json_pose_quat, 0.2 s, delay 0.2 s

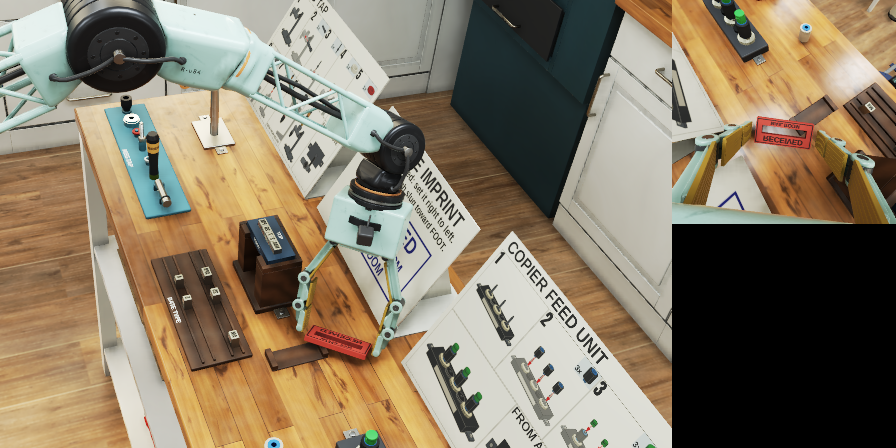R 949 -170 32, -26 -28 -92, -75 66 1, 122. Camera 436 -1068 1160, 35 67 -65, 92 -38 10
{"arm": {"position": [0.949, -0.170, 0.032], "rotation": [0.180, 0.403, -0.894, 0.078], "gripper": 0.122}}

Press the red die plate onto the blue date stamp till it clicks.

{"arm": {"position": [0.948, -0.172, 0.030], "rotation": [0.178, 0.403, -0.894, 0.078]}}
